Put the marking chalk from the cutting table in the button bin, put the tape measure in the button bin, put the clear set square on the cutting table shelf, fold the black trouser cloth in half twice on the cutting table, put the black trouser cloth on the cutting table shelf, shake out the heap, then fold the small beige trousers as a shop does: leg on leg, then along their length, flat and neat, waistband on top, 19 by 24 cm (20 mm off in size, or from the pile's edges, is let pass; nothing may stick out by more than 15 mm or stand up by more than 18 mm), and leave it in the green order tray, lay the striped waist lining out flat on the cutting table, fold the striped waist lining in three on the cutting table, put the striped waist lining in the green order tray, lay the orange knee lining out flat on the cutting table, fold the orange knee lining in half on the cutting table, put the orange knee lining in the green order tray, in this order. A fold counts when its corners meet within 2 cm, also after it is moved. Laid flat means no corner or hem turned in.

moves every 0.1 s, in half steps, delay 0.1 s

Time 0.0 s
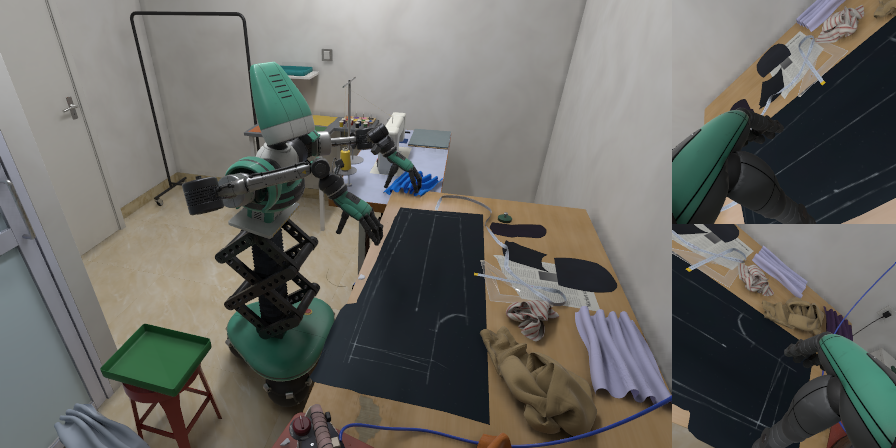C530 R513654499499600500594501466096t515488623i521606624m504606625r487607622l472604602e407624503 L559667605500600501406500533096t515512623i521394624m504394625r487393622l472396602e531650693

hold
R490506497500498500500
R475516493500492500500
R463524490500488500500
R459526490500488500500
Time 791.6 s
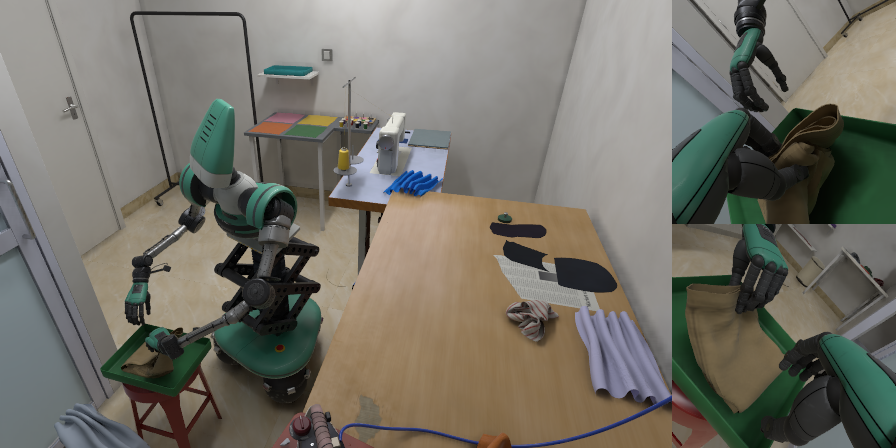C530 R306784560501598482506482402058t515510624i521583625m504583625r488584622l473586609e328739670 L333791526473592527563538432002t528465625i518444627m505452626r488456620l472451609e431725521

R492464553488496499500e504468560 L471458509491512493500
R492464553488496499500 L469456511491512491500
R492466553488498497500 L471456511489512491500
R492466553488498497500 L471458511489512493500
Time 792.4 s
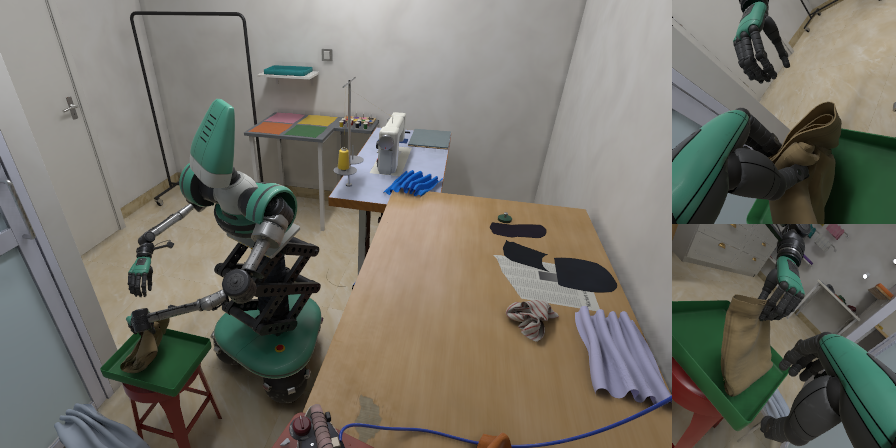C530 R303769581503593464509464407058t515510624i521583625m504583625r488584622l473586609e332724694 L321773530489598516553520418002t529465625i518444627m505452625r488456620l472451609e417714518

R499470544492500499500 L453454515487520493500e426458520
R498474542494500499500 L454456517489518495500e427460530
R498478536496500498500 L453458515489516495500e429460536
R501486526 L461468514494512497500e439468535
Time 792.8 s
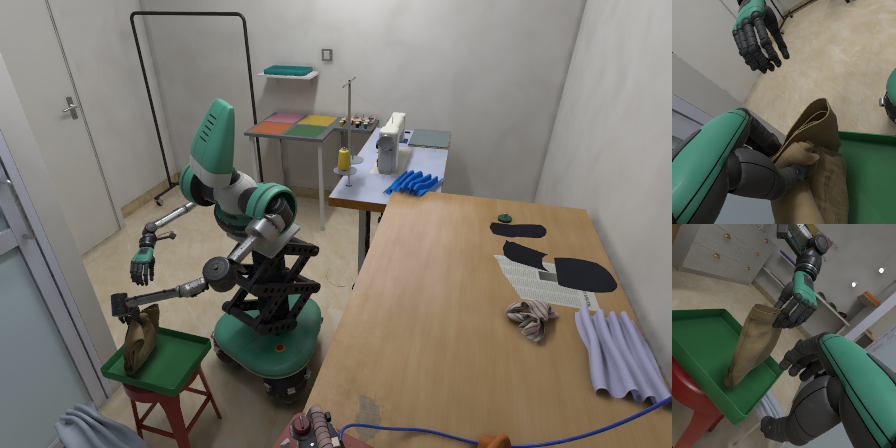C530 R302763590504591459508459409058t515510624i521583625m504583625r488584622l473586609e341720700 L311764533495599509542510410001t529465625i518444627m505452625r488456620l472451609e401706522

R500490516498498500500 L473478511496508498500e457476527
R501494508 L486486503e477482514
R500498504500500500500 L496494500498502500500e490492505
hold
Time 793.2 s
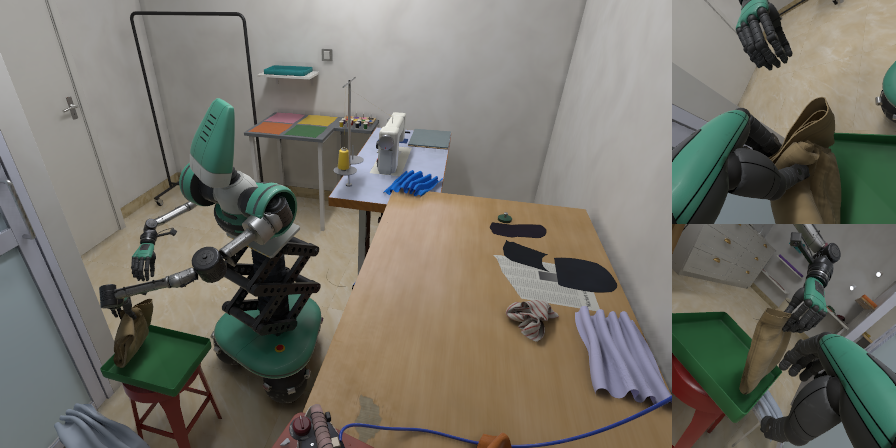C530 R303761593504591458509458410058t515510624i521583625m504583625r488584622l473586609e344719702 L306760535497600507537507408001t529465625i518445627m505453625r488456620l472451609e392700528

hold
hold
hold
L500498502
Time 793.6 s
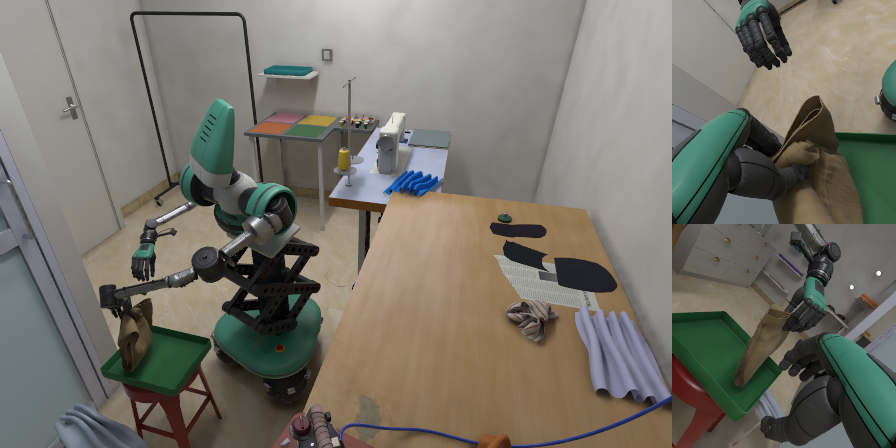C530 R302761594504591458509458410058t515510624i521583625m504583625r488584622l473586609e344719702 L306761535497600506537507407001t529465625i518445627m505453625r488456620l472451609e392700528

hold
hold
hold
hold
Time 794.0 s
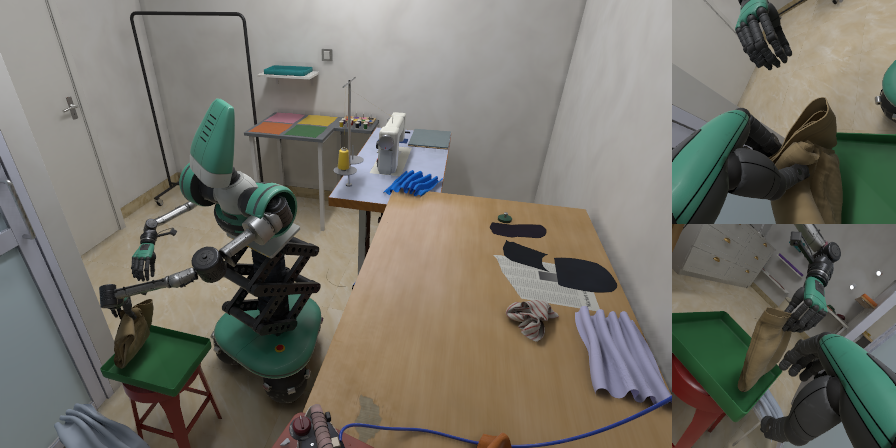C530 R302761593504591458509458410058t515510624i521583625m504583625r488584622l473586609e344719702 L306761535497600506537507407001t529465625i518445627m505453625r488456620l472451609e392700528

hold
hold
hold
hold
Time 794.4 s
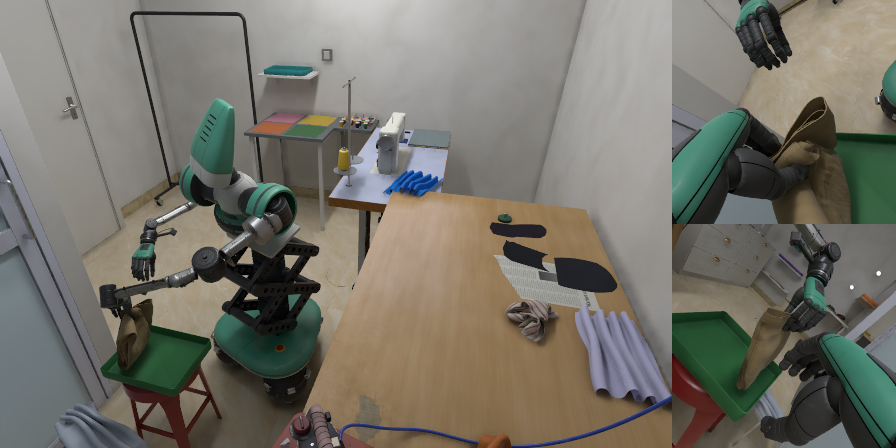C530 R302761593504591458509458410058t515510624i521583625m504583625r488584622l473586609e344719702 L306761535497600506537507407001t529465625i518445627m505453625r488456620l472451609e392700528

hold
hold
hold
hold
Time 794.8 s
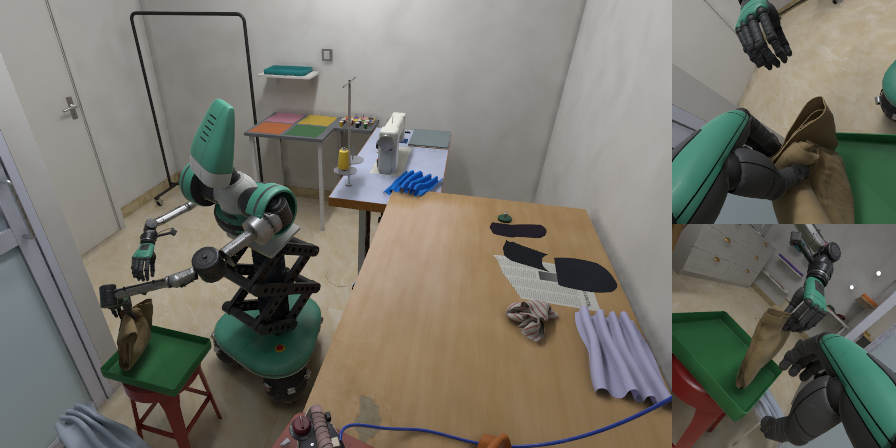C530 R302761593504591458509458410058t515510624i521583625m504583625r488584622l473586609e344719702 L306761535497600506537507407001t529465625i518445627m505453625r488456620l472451609e392700528

hold
hold
hold
hold
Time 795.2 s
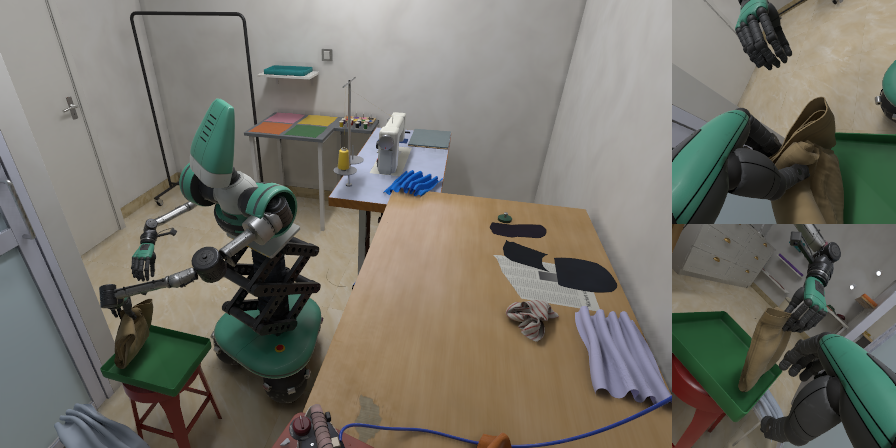C530 R302761593504591458509458410058t515510624i521583625m504583625r488584622l473586609e344719702 L306761535497600506537507407001t529465625i518445627m505453625r488456620l472451609e392700528

hold
hold
hold
hold
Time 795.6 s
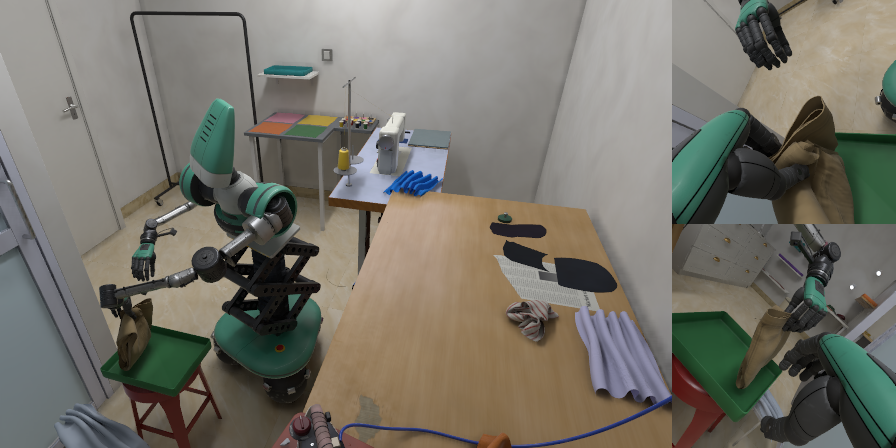C530 R302761593504591458509458410058t515510624i521583625m504583625r488584622l473586609e344719702 L306761535497600506537507407001t529465625i518445627m505453625r488456620l472451609e392700528

hold
hold
hold
hold
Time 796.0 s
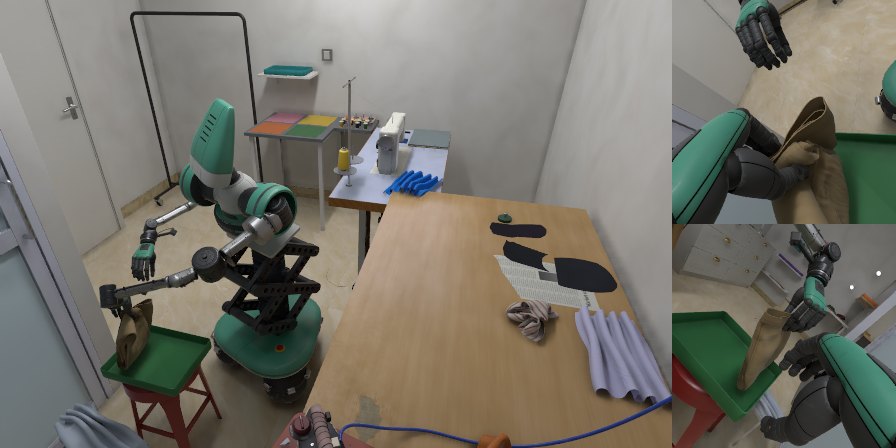C530 R302761593504591458509458410058t515510624i521583625m504583625r488584622l473586609e344719702 L306761535497600506537507407001t529465625i518445627m505453625r488456620l472451609e392700528

hold
hold
hold
hold
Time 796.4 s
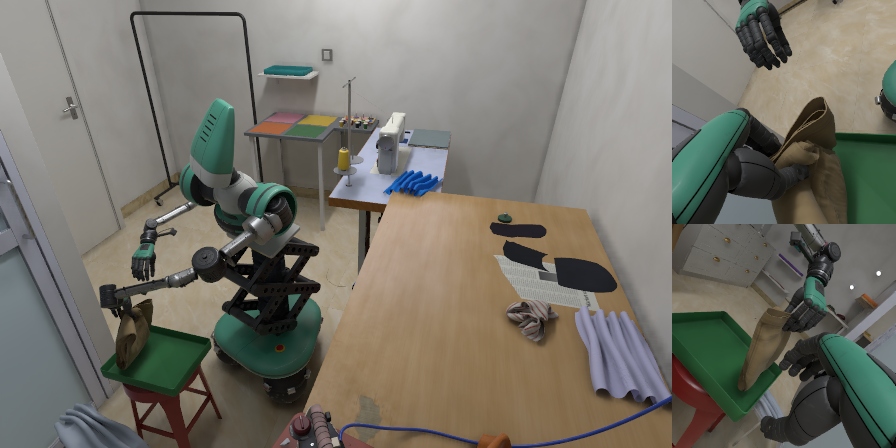C530 R302761593504591458509458410058t515510624i521583625m504583625r488584622l473586609e344719702 L306761535497600506537507407001t529465625i518445627m505453625r488456620l472451609e392700528

hold
hold
hold
hold
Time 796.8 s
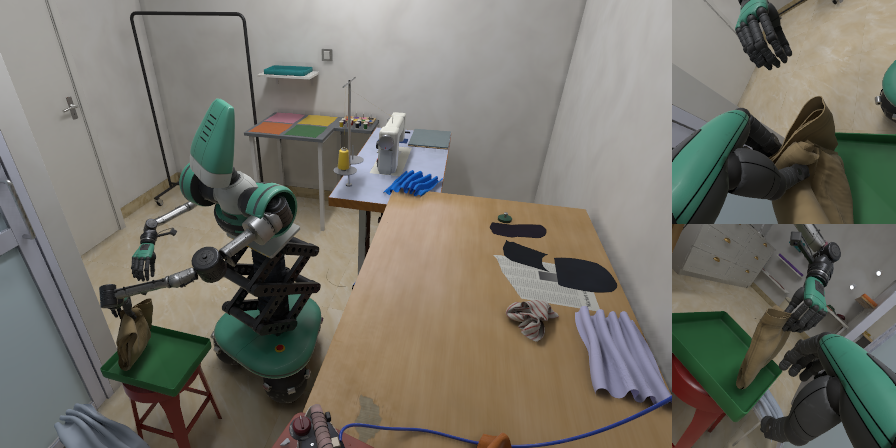C530 R302761593504591458509458410058t515510624i521583625m504583625r488584622l473586609e344719702 L306761535497600506537507407001t529465625i518445627m505453625r488456620l472451609e392700528

hold
hold
hold
B501498499
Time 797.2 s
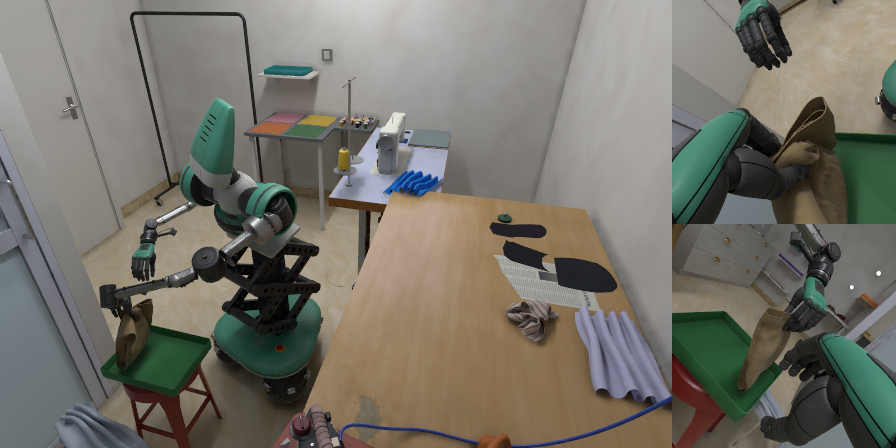C530 R302761593504591458509458410058t515510624i521583625m504583625r488584622l473586609e344719702 L306761535497600506537507407001t529465625i518445627m505453625r488456620l472451609e392700528

B505493495
B509488492
B508489493
hold
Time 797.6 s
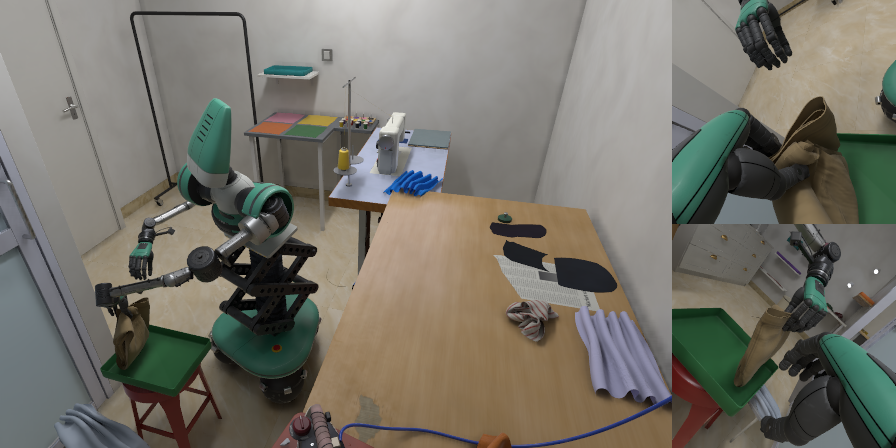C530 R298761595503591458508458410058t515510624i521583625m504583625r488584622l473586609e342719703 L301761537497600506536507407001t529465625i518445627m505453625r488456620l472451609e388700529

hold
hold
hold
hold
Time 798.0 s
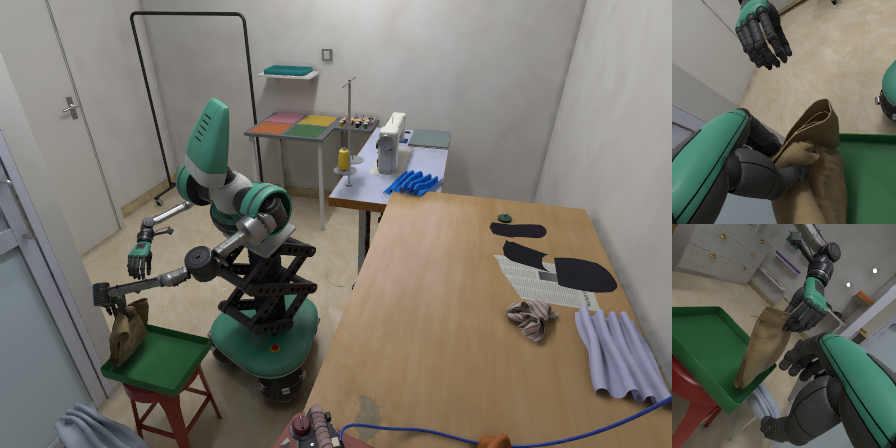C530 R298761596503591458507458410058t515510624i521583625m504583625r488584622l473586609e341719704 L300760537497600506535507407001t529465625i518445627m505453625r488456620l472451609e385700529

hold
hold
hold
hold
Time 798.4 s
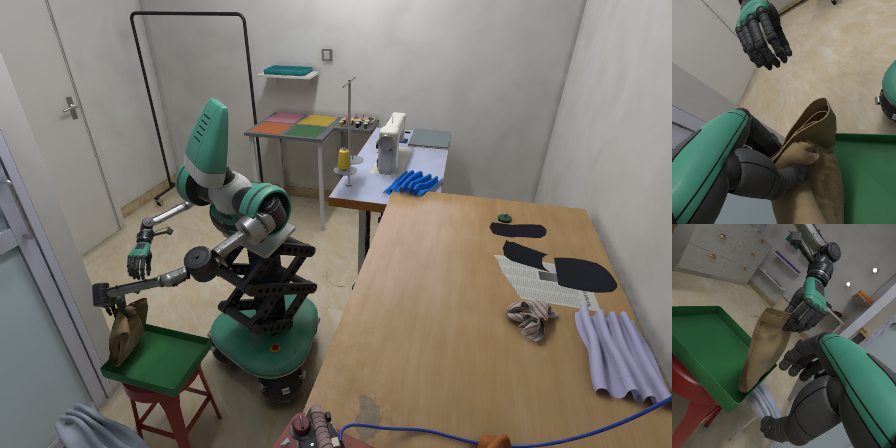C530 R297761596503591458507458410058t515510624i521583625m504583625r488584622l473586609e341719704 L300761537497600506535507407001t529465625i518445627m505453625r488456620l472451609e385700529

hold
L500502500
L502506500
L502512500
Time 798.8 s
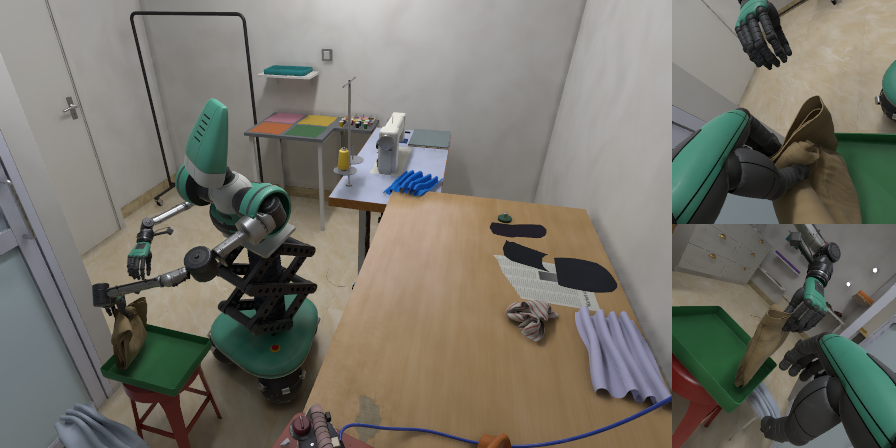C530 R297761596503591458507458410058t515510624i521583625m504583625r488584622l473586609e341719704 L300761537497600506535507407001t529465625i518445627m505453625r488456620l472451609e385700529

L502516500502500500500e494498505
L502516500e493498507
L502514498
L502512500
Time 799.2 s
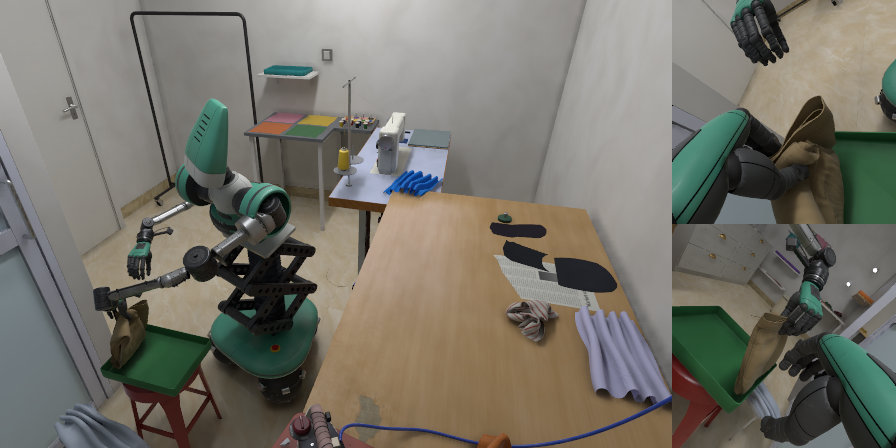C530 R297761596503591458507458410058t515510624i521583625m504583625r488584622l473586609e341719704 L300765537497600508536508407001t529465625i518445627m505453625r488456620l472451609e384700530

L502510502
hold
hold
L500498500
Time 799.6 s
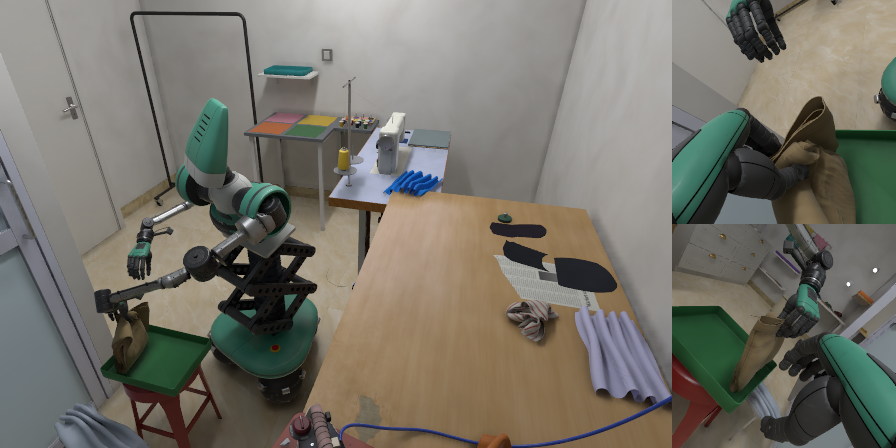C530 R297761596503591458507458410058t515510624i521583625m504583625r488584622l473586609e341719704 L300767537497600507536508407001t529465625i518445627m505453625r488456620l472451609e384701532

hold
hold
hold
hold
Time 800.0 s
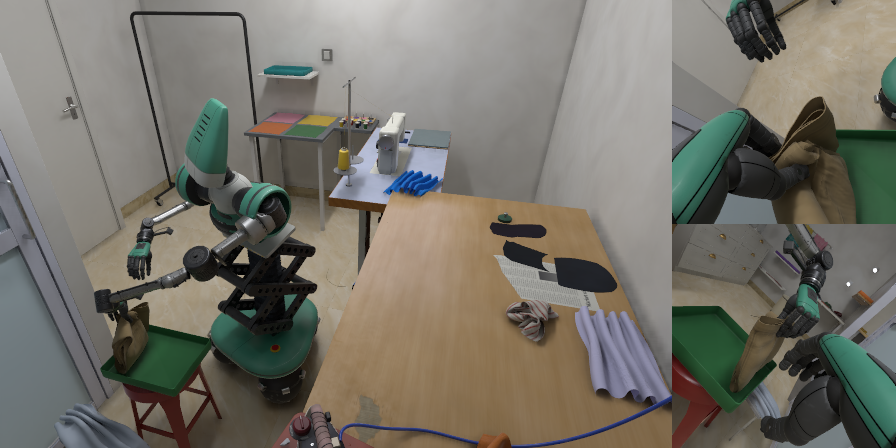C530 R297761596503591458507458410058t515510624i521583625m504583625r488584622l473586609e341719704 L300767537497600507536508407001t529465625i518445627m505453625r488456620l472451609e384701532

hold
hold
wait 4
L508502497502500500500
L515508494504498502500
